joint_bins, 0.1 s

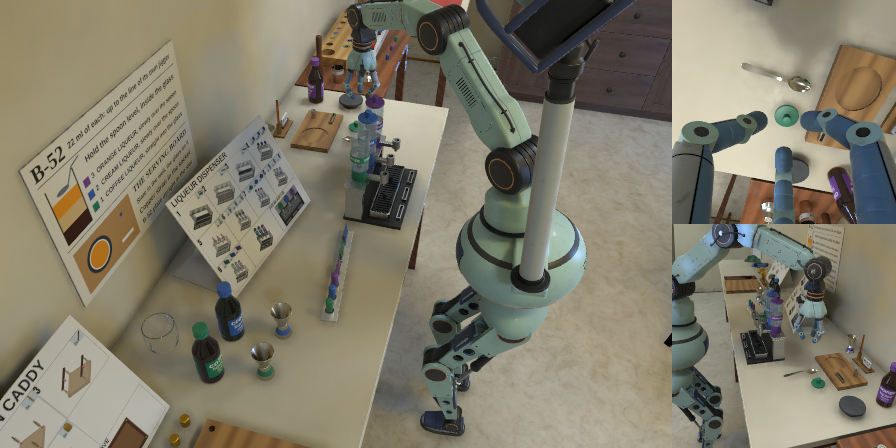R joints 41 41 64 6 71 -28, 467 -397 185, 0 2 -100, 97 -25 -1, 36, tips 0 -26 146, 23 13 146, -23 13 147. Torso joints 288. Base. Camera 112 1165 1094, 20 -71 -68, -96 -27 0

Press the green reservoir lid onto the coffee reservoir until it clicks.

130 143 112 128 130 127 66 128 128 128 128 128 128 128 128 128 128 128 128 128
